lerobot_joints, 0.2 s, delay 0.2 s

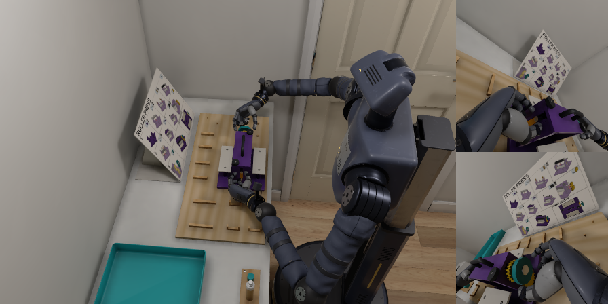R joints 9 57 -17 76 132 -61 -6, 487 -328 912, -17 93 -31, 98 12 -18, 44, tips 15 6 125, 15 87 126, 6 43 75, -10 40 66, -21 39 60. L joints 17 30 -57 109 -4 -19 127, 458 -67 913, 8 -98 -17, -98 -11 17, 14, tips 17 -27 124, 15 -68 125, 6 -44 75, -10 -40 66, -21 -39 59. Torso joints 735. Base. Camera 293 947 2147, 14 -67 -73, -98 -20 0
{"right_j1.pos": 8.8, "right_j2.pos": 56.8, "right_j3.pos": -16.9, "right_j4.pos": 76.4, "right_j5.pos": 132.1, "right_j6.pos": -61.4, "right_j7.pos": -6.3, "right_grip.pos": 46, "right_thumb_x.pos": 15.3, "right_thumb_y.pos": 6.3, "right_thumb_z.pos": 124.8, "right_index_x.pos": 15.0, "right_index_y.pos": 87.2, "right_index_z.pos": 125.6, "right_middle_x.pos": 6.1, "right_middle_y.pos": 43.1, "right_middle_z.pos": 74.6, "right_ring_x.pos": -9.8, "right_ring_y.pos": 40.1, "right_ring_z.pos": 66.0, "right_little_x.pos": -21.2, "right_little_y.pos": 39.1, "right_little_z.pos": 59.5, "left_j1.pos": 16.7, "left_j2.pos": 29.7, "left_j3.pos": -57.2, "left_j4.pos": 108.6, "left_j5.pos": -4.2, "left_j6.pos": -18.9, "left_j7.pos": 127.1, "left_grip.pos": 14, "left_thumb_x.pos": 16.8, "left_thumb_y.pos": -27.0, "left_thumb_z.pos": 124.1, "left_index_x.pos": 15.0, "left_index_y.pos": -67.9, "left_index_z.pos": 125.2, "left_middle_x.pos": 6.4, "left_middle_y.pos": -43.7, "left_middle_z.pos": 74.6, "left_ring_x.pos": -9.7, "left_ring_y.pos": -40.3, "left_ring_z.pos": 65.7, "left_little_x.pos": -21.3, "left_little_y.pos": -39.1, "left_little_z.pos": 59.4, "t1.pos": 735.1, "forward.pos": 0.0, "left.pos": 0.0, "turn_left.pos": 0.0}

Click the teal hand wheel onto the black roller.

{"right_j1.pos": 7.5, "right_j2.pos": 56.6, "right_j3.pos": -17.0, "right_j4.pos": 79.7, "right_j5.pos": 131.3, "right_j6.pos": -58.6, "right_j7.pos": -5.0, "right_grip.pos": 41, "right_thumb_x.pos": 15.3, "right_thumb_y.pos": 9.3, "right_thumb_z.pos": 124.8, "right_index_x.pos": 15.0, "right_index_y.pos": 83.2, "right_index_z.pos": 125.6, "right_middle_x.pos": 6.0, "right_middle_y.pos": 43.2, "right_middle_z.pos": 74.7, "right_ring_x.pos": -9.9, "right_ring_y.pos": 40.1, "right_ring_z.pos": 66.0, "right_little_x.pos": -21.2, "right_little_y.pos": 39.3, "right_little_z.pos": 59.8, "left_j1.pos": 16.6, "left_j2.pos": 29.6, "left_j3.pos": -57.2, "left_j4.pos": 108.7, "left_j5.pos": -4.3, "left_j6.pos": -19.1, "left_j7.pos": 127.1, "left_grip.pos": 15, "left_thumb_x.pos": 15.7, "left_thumb_y.pos": -26.0, "left_thumb_z.pos": 123.9, "left_index_x.pos": 14.9, "left_index_y.pos": -66.9, "left_index_z.pos": 125.0, "left_middle_x.pos": 6.4, "left_middle_y.pos": -43.6, "left_middle_z.pos": 74.6, "left_ring_x.pos": -9.8, "left_ring_y.pos": -40.4, "left_ring_z.pos": 65.7, "left_little_x.pos": -20.9, "left_little_y.pos": -38.9, "left_little_z.pos": 59.3, "t1.pos": 735.1, "forward.pos": 0.0, "left.pos": 0.0, "turn_left.pos": 0.0}
